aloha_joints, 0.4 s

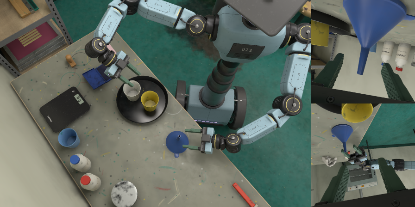R joints 51 108 -46 91 -27 87 -80, 310 -485 270, 27 74 -61, -94 35 1, 51. L joints 72 -2 -83 54 -41 40 -75, 506 -224 103, -6 -95 -31, 100 -7 0, 65. Torso joints 297. Camera 811 -337 1298, -36 -4 -93, -12 99 0
[1.264, -0.027, -1.457, 0.944, -0.717, 0.696, -1.314, 0.59, 0.892, 1.886, -0.808, 1.596, -0.471, 1.520, -1.388, 0.46, 0.297]

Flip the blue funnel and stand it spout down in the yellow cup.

[1.266, -0.079, -1.455, 0.882, -0.718, 0.706, -1.316, 0.59, 0.892, 1.886, -0.811, 1.594, -0.469, 1.521, -1.391, 0.46, 0.297]
